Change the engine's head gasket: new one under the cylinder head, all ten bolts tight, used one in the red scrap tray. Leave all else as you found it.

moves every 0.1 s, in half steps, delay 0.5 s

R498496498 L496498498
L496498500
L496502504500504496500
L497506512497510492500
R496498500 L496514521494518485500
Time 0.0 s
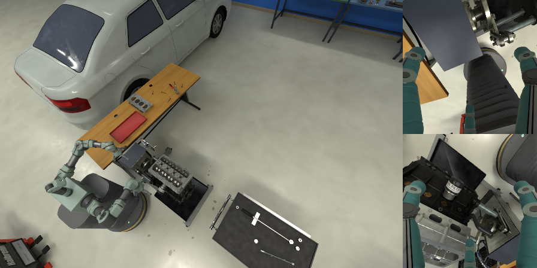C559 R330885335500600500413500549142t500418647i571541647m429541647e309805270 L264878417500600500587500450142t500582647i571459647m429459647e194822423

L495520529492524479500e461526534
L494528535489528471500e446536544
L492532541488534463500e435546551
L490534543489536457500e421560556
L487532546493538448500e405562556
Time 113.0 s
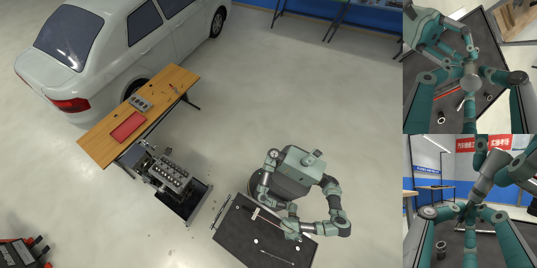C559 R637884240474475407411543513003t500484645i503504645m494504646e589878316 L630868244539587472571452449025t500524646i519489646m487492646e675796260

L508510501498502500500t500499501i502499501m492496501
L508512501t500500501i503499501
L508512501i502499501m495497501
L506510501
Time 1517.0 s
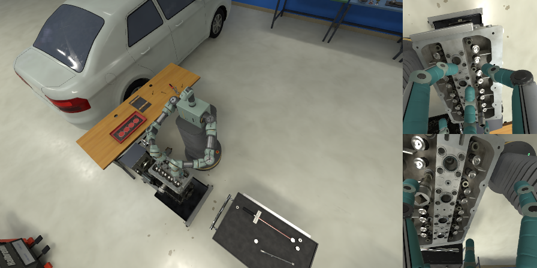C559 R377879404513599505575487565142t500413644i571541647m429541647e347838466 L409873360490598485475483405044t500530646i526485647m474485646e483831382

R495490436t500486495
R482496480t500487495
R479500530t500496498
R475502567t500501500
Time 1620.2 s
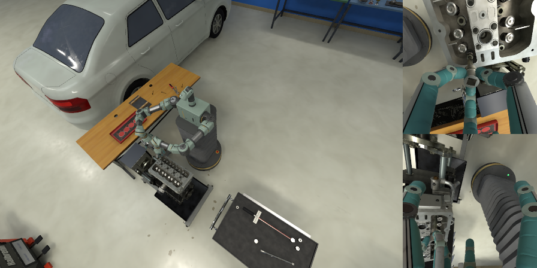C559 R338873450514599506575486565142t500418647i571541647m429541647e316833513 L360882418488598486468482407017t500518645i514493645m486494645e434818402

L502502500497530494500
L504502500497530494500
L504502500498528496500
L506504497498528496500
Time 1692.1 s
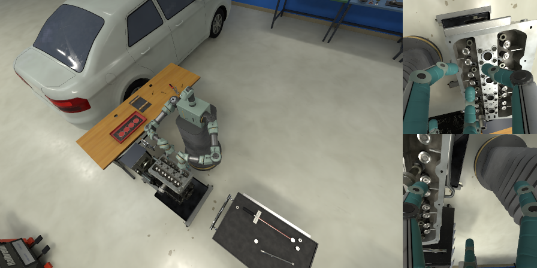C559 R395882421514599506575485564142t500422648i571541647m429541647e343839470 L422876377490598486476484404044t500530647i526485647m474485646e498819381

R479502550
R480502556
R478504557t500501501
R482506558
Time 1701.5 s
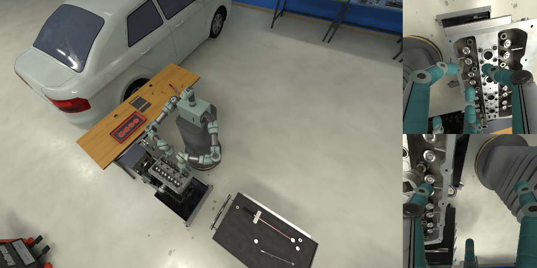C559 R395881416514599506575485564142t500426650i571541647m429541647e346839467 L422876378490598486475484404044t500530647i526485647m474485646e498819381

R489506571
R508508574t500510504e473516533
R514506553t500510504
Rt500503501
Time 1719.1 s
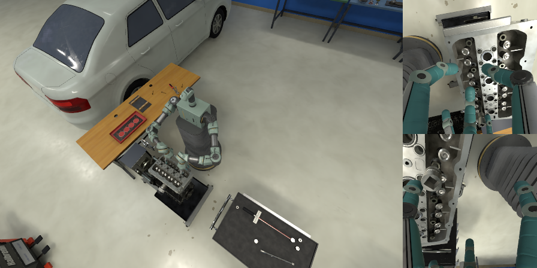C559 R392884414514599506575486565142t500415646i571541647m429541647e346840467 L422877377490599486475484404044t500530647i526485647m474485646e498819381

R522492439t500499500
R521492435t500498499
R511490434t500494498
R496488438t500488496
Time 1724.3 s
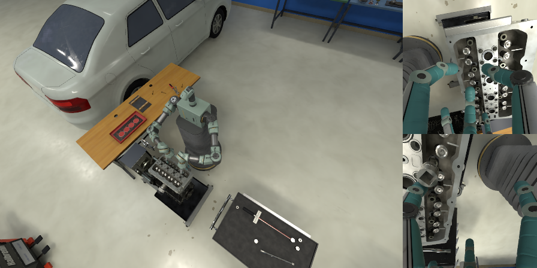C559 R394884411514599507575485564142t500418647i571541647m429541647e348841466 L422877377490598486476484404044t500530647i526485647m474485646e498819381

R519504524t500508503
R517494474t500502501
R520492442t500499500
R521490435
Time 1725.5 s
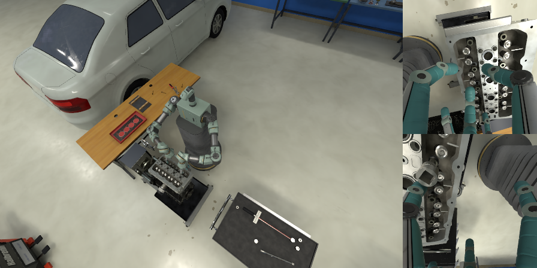C559 R394884411514599507575485564142t500418647i571541647m429541647e348842466 L422877377490598486476484404044t500530647i526485647m474485646e498819381

R519502524t500508503
R519496474t500502501
R522492439t500499500
R521492435t500498499
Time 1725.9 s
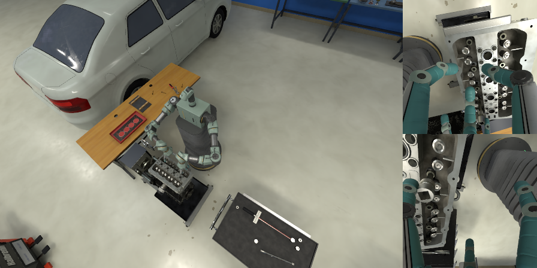C559 R389885421513599505575486565142t500413645i571541647m429541647e341843473 L421876377490598486475484404044t500530647i526485647m474485646e498819381

R511488434t500493497
R495488436t500486495
R481494476t500485495
R479500526t500495498
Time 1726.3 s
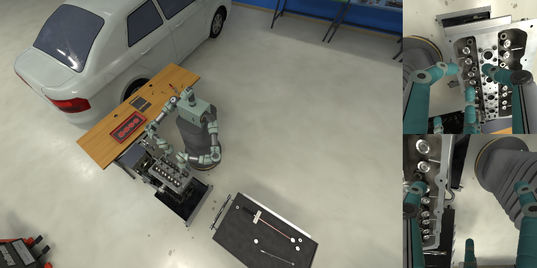C559 R392885421514599506575485564142t500425649i571541647m429541647e342843471 L422876377490598486475484404044t500530647i526485647m474485646e498819381

R474504563t500501500e458518543
R475502573t500503501
R490504573t500505502
R507508568t500509504
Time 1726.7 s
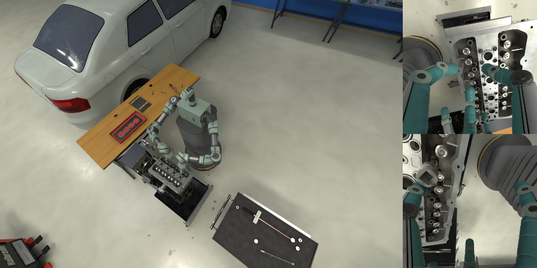C559 R394884411514599507575485564142t500418647i571541647m429541647e348842466 L422877377490598486476484404044t500530647i526485647m474485646e498819381

R519504524t500508504
R517496472t500502501
R520492440t500499500
R521490435t500498499
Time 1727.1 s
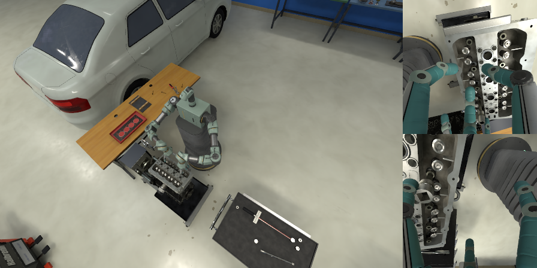C559 R389885419513599505575487565142t500411644i571541647m429541647e342843471 L421876377490598486475484404044t500530647i526485647m474485646e498819381

R513488434
R497488436t500487495e542498463
R481496476t500487495
R479502528t500496498
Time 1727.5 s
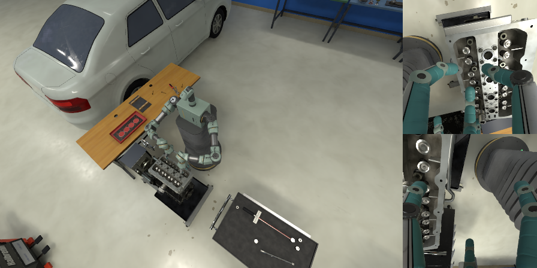C559 R392885421514599506575485564142t500424649i571541647m429541647e342843471 L422876377490598486475484404044t500530647i526485647m474485646e498819381

R475504565t500501500
R475502573
R490506573t500504502
R507510572t500509504
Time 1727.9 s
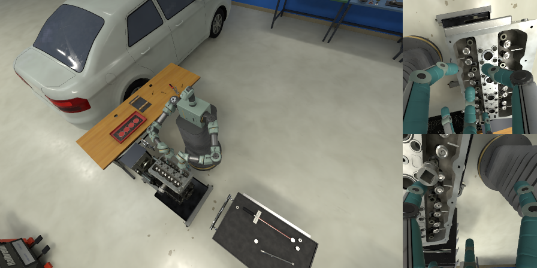C559 R394884411514599506575485564142t500418647i571541647m429541647e348841466 L422877377490598486476484404044t500530647i526485647m474485646e498819381

R513506551t500508504
R509502525t500502501
hold
Rt500498499
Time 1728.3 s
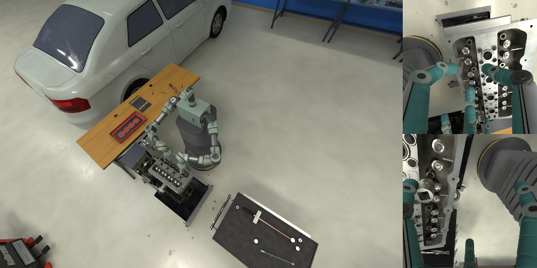C559 R389885419513599505575487565142t500411643i571541647m429541647e342843471 L421876377490598486475484404044t500530647i526485647m474485646e498819381

hold
R500496500
R504492477
R511490451
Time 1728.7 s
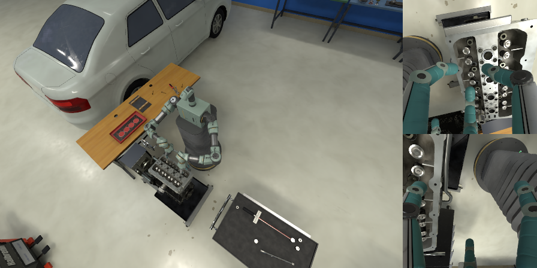C559 R391886427514599505575486565142t500419648i571541647m429541647e338844476 L422876377490598486475484404044t500530647i526485647m474485646e498819381

R517490436e547500453
R521492435
R513488432
R497488432t500487495
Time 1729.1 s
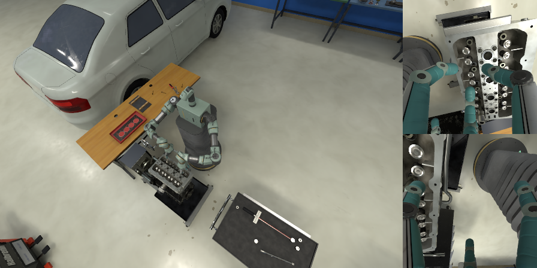C559 R391886427514599506575486565142t500418647i571541647m429541647e338844476 L422876377490598486475484404044t500530647i526485647m474485646e498819381

R481494474t500485494
R479502528t500493497
R475504565t500500501
R475502573
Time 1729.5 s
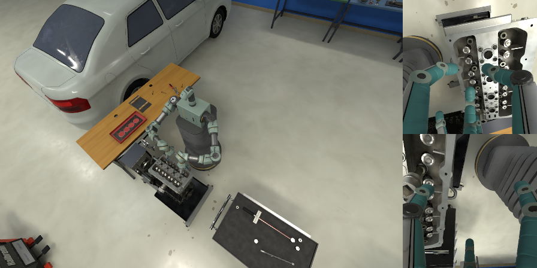C559 R394885418515599506576485564140t500430651i571541647m429541647e344843470 L422876378490598486475484404044t500530647i526485647m474485646e498819381

R489504571t500505503
R509508565t500510504e477518531
R518504522t500508503
R517496472t500502500
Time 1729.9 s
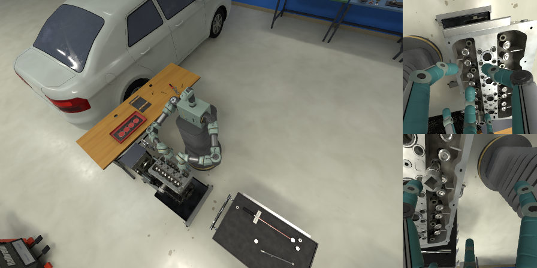C559 R391885415514599506575486565142t500413644i571541647m429541647e344842469 L421877377490599486475484404044t500530647i526485647m474485646e498819381

R520490440t500499499
R522490437t500498499
R511488434t500493498
R495490436t500487496
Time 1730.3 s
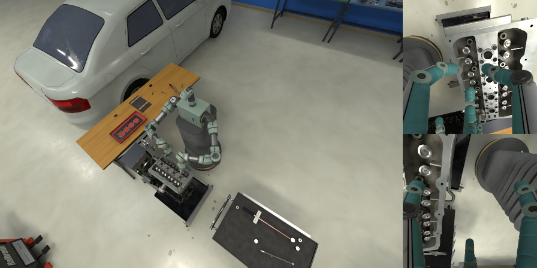C559 R390886426514599505575486565142t500419648i571541647m429541647e339845475 L422876378490598486475484404044t500530647i526485647m474485646e498819381

R481496476t500486495
R481500528t500496498
R477502565t500501500
R475502573t500503501e456516545
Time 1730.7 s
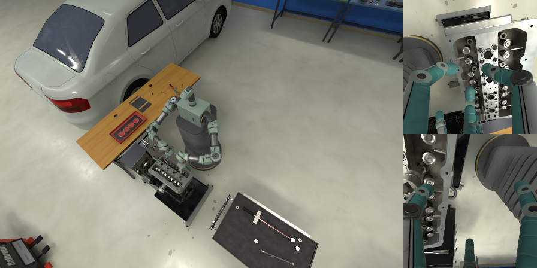C559 R394885417514599506575485564141t500429650i571541647m429541647e344843470 L422876378490598486475484404044t500530647i526485647m474485646e498819381

R489506571
R507508566t500509504
R518502522t500508503
R517496474t500502501
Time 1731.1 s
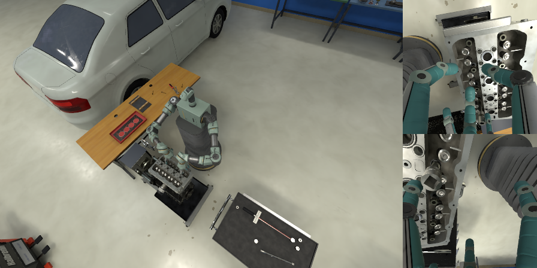C559 R392885414514599506575485565142t500415646i571541647m429541647e347842467 L422877377490599486475484404044t500530647i526485647m474485646e498819381

R520492442t500499500
R519490436
R511488432t500493497
R497488434t500486495
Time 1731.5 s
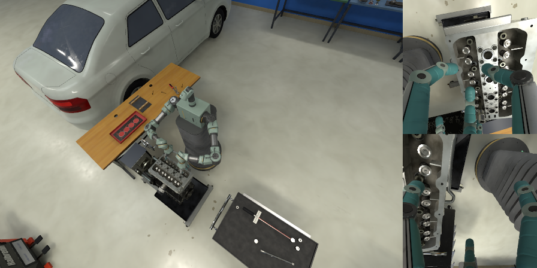C559 R390886425514599505575486565142t500418647i571541647m429541647e340844474 L422876378490598486475484404044t500530647i526485647m474485646e498819381

R481496476t500485494e511504493
R479500528t500494498 L496498502500494500500
R475504565t500501500 L499494508503460506500
R475504571 L499492510507420511500
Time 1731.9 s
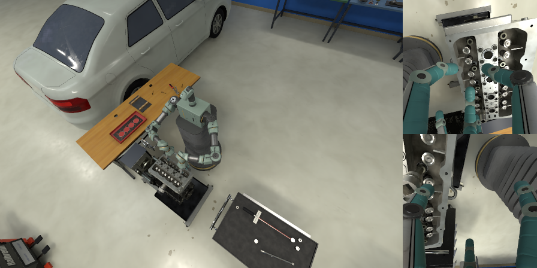C559 R395885416514599506575485564141t500429651i571541647m429541647e346843468 L422876378490598486475484404044t500530647i526485647m474485646e498819381

R489506571t500506502 L503494506510390517500
R509508567t500510504 L502496502512380517500
R519502524t500508504 L502498500512378517500
R517496472t500502501 L500496500512378517500
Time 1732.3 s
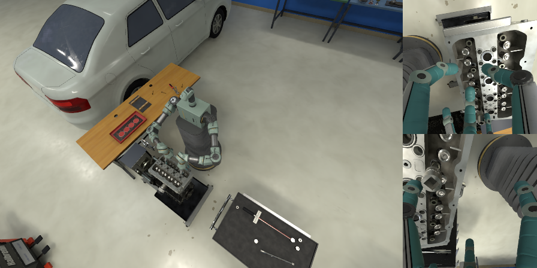C559 R391885415514599506575486565142t500413645i571541647m429541647e345843469 L421877377490599486481484403044t500530647i526485647m474485646e497819381

R520492440t500499500e546500455 L500498502512378519500
R519490436t500498499 L500498502512378519500
R513488434t500493498 L500498502512378519500
R495488436t500487496 L500498500514378519500
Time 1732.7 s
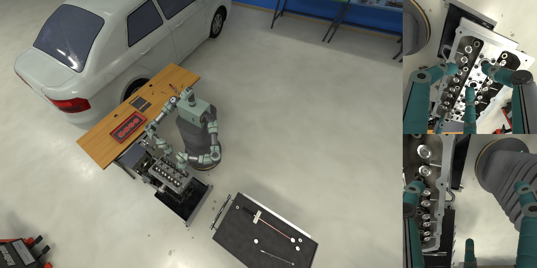C559 R390886425514599505575486565142t500419647i571541647m429541647e339844475 L422876377490598485539490408044t500530647i526485647m474485646e498816381

R481494476t500486495 L498498500514378519500
R479500528t500496498 L498498502514378517500
R477502565t500501500 L499494506512378517500
R475504573t500503501 L499494508512378517500
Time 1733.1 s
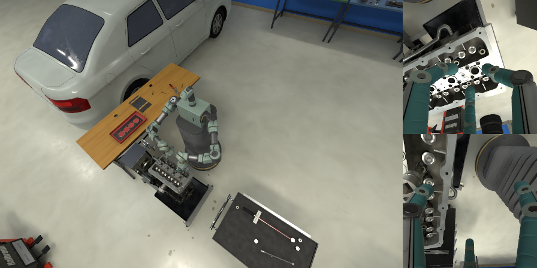C559 R394885417515599506575485564141t500429650i571541647m429541647e344844470 L422876378490598485591503458044t500530647i526485647m474485646e498811381

R489506571t500505502 L501494508510378519500
R506504574t500509504e471514535 L502498504512378517500
R512474559t500508503 L502498502512378519500
R498446542t500502501 L496498504512386517500
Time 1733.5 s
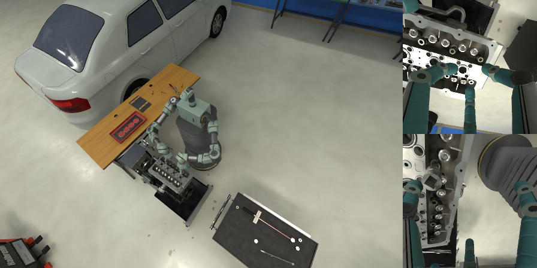C559 R391885413514599506575486565142t500415646i571541647m429541647e347843467 L422877377490599486595514530044t500530647i526485647m474485646e497807382

R459442534t500499500 L466500522507420513500
R420460541t500498499 L432502543505458506500
R391478550e440492579 L404502560
R379482553 L395502569
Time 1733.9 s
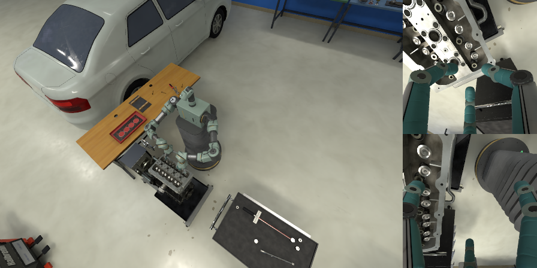C559 R390886427514599505575486565142t500419647i571541647m429541647e338844476 L422876377490598486540517590044t500530647i526485647m474485646e496801383

R381482553 L395500569
R385482550 L398502567
R387482550 L400502565e390512528
R386484548 L400504563
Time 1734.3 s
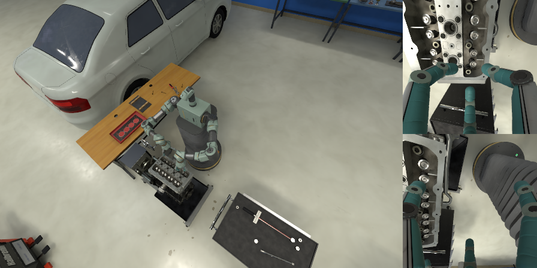C559 R382878432513599506575486565142t500418647i571541647m429541647e333838480 L415877381490598486505515599044t500530647i526485647m474485646e490799383

R384484548 L400504563
R390486546 L406502560
R423488534 L434500543
R464492518
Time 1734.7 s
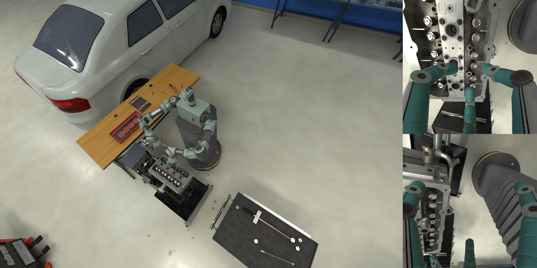C559 R359875442514599506575486565142t500418646i571541647m429541647e321835500 L394878394491599486505515599044t500530647i526485647m474485646e466797388

L496498504
hold
hold
hold
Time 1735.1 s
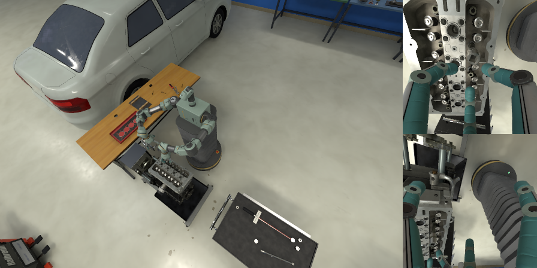C559 R340873450514599506575485565142t500418646i571541647m429541647e316833513 L378879404491599486505515599044t500530647i526485647m474485646e449799395

hold
L500510502
L502522502
L504534500
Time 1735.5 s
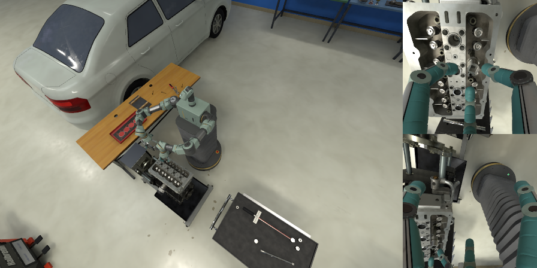C559 R339873450514599506575486565142t500418646i571541647m429541647e316833513 L377879405490599486505515599044t500530647i526485647m474485646e448799395

L504534500
L502536500
L502532502
L502522502
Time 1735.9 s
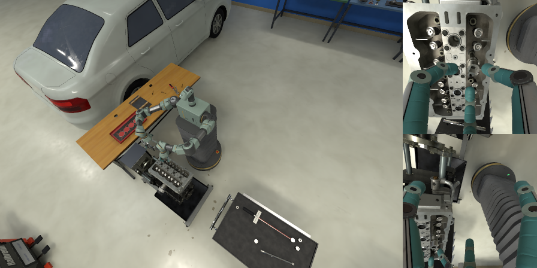C559 R339873450514599506575486565142t500418646i571541647m429541647e316833513 L377880405490598486505515599044t500530647i526485647m474485646e448799395

hold
hold
hold
hold
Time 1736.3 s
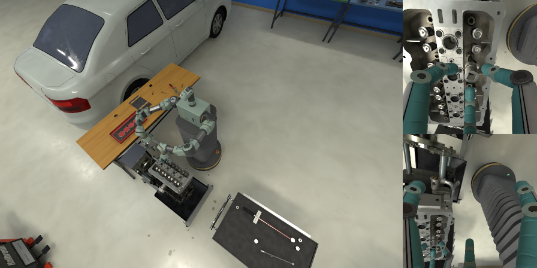C559 R339873450514599506575486565142t500418646i571541647m429541647e316833513 L377886405490599486505515599044t500530647i526485647m474485646e447804395

hold
L504498500
L506498497
hold
hold
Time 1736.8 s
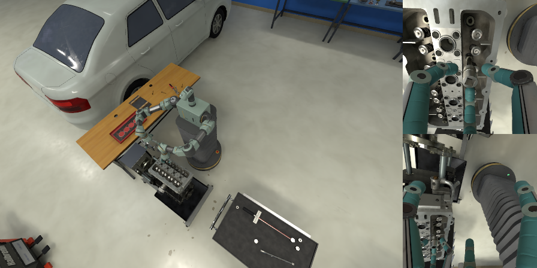C559 R339873450514599506575486565142t500418646i571541647m429541647e316833513 L377889405490598486505515599044t500530647i526485647m474485646e446806395

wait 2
Lt500492500i493503500m506503501
Lt500488500i489506500m509505501
Lt500488500m510505500
Lt500495500i495503500m505503500
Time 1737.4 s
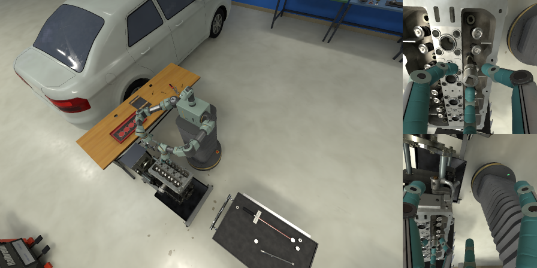C559 R339873450514599506575486565142t500418646i571541647m429541647e316833513 L377889404490598486505515599044t500530647i526485647m474485646e447806394

Lm502501499
Lt500495497i494503497m505503497
Lt500491496i490506495m510506495
Lt500494497i492505496m507504497
Lt500493497i492505496
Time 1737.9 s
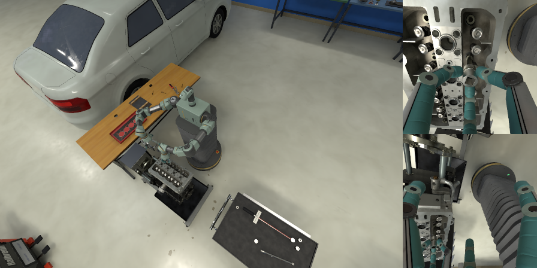C559 R339873450514599506575486565142t500418646i571541647m429541647e316833513 L377889404490599486505515599024t500519647i517490647m482490647e447806394

Li491506495m506504497
hold
Lm507504497
hold
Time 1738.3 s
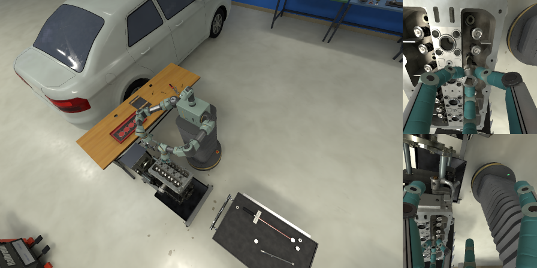C559 R339873450514599506575486565142t500418646i571541647m429541647e316833513 L377889404490599486505515599019t500518646i515491646m486492645e447806394

hold
L502496500
L502496500498506500500
L502496500495540494500
L502498502491580489500
L502498502490610485500
L502498502488620483500i493507496
L502496502488622483500t500491496i491508495m509504495
L502496502486622481500i490509494m510505495
L504496502486622481500t500489495i488509493m511506494
L504496502488622483500
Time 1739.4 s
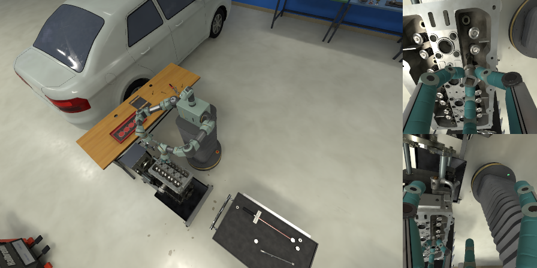C559 R339873450514599506575486565142t500418646i571541647m429541647e316833513 L377889404490598485533517593019t500518646i515491646m486492645e447808394

L504498502488622483500
L504498500488622483500
L504498502486622481500
L502498502488622481500
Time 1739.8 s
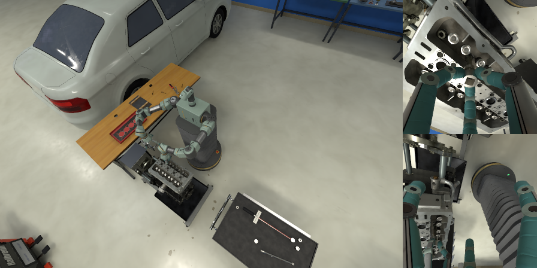C559 R339873450514599506575486565142t500418646i571541647m429541647e316833513 L377889404490598485588516546018t500518646i515491646m486492645e448813393

L504498502488622481500i489510493
L504498502488622483500
L504496502488622483500
L504496502488622483500e498538502
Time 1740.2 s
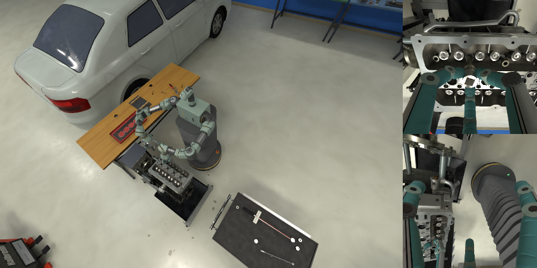C559 R339873450514599506575486565142t500418646i571541647m429541647e316833513 L377889404490598486598508483018t500517646i515491646m486492645e449817392

L504496502486622481500
L506498499488614483500
hold
L506498499498526496500i490511493m512506493
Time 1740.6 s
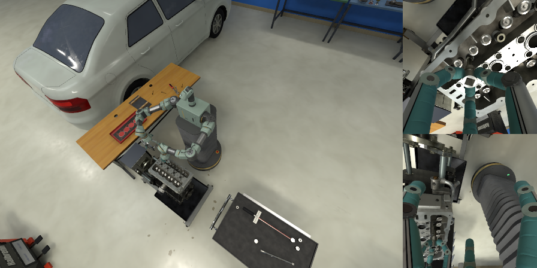C559 R339873450514599506575486565142t500418646i571541647m429541647e316833513 L376889404490598486562495422018t500517646i515491646m486492645e449821392

L506496499500496502500
L506498499500492502500
hold
hold
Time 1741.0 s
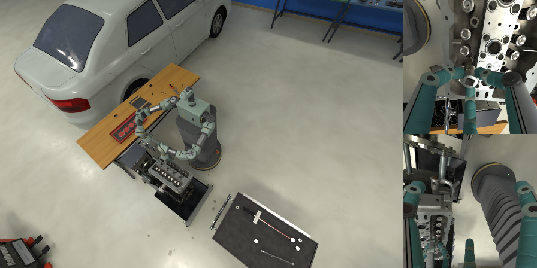C559 R339873450514599506575486565142t500418646i571541647m429541647e316833513 L376889405490598485494485401018t500517646i515491646m486492645e450827392

L506496499495542492500
L506496499491588487500
L506498499488624481500
L506498499486632481500
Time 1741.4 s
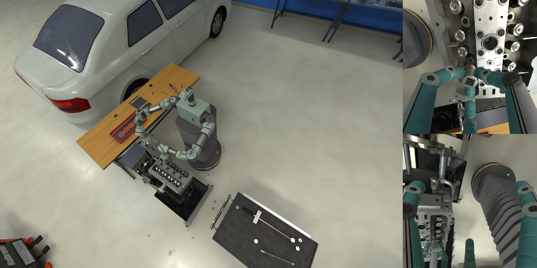C559 R339873450514599506575486565142t500418646i571541647m429541647e316833513 L376889405490598486483484403018t500517646i515491646m486492645e450827392

L506496499486634481500
L506496499486626481500
L504496500491590487500
Lt500490496i495511496m512503495
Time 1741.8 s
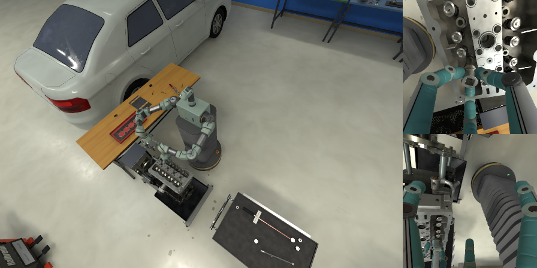C559 R339873450514599506575486565142t500418646i571541647m429541647e316833513 L376889405490598486454483413018t500517646i515491646m486492645e450830392

L502498502t500489495i493507496m516502493
Li493505497m518502493
Li492505496
R510496497 Lt500488494i489506494m520505490
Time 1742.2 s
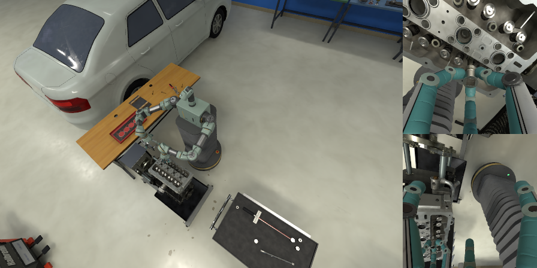C559 R339873450514599506575486565142t500418646i571541647m429541647e316833513 L377889404490598485405486471018t500518646i513492645m483494645e450833392

R536496478 L504498502500492502500t500482490i482510488m526508484
R570496455 L504498502502484502500i481510488
R594496438 L506496501502484502500t500482490m527509484
R598496435 L506494501502490502500t500481489i478511486m528510482
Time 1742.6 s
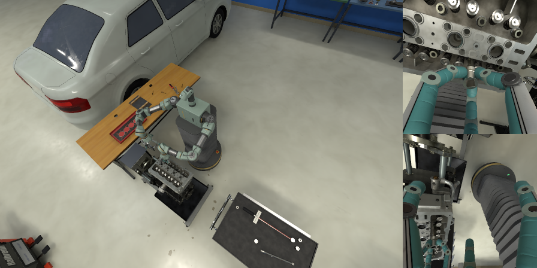C559 R339873450514599506575486565142t500418646i571541647m429541647e316833513 L376889404490598485402488483018t500517646i515495645m483494645e450834393

R570496457 L506486503t500480489i477510486m529511481
L507476505
L509458507i477509486
L509446511
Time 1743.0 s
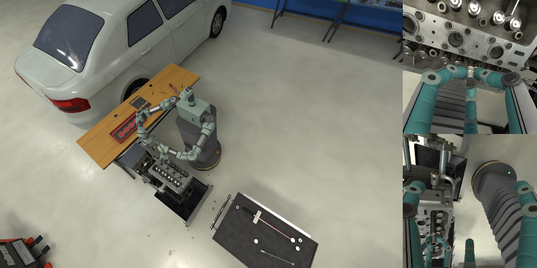C559 R345873446514599506575486565142t500418646i571541647m429541647e317833509 L376889404490598485403487478017t500516645i515495645m484493645e450834393

R502498502 L509436511t500487493i480504490m520511487
L507438509500494500500t500491495i481501492m516512490
L507456505505462506500t500489494i479501490m518515487e500464498
L504476504507424511500t500487493i476503488m521516485e498474500
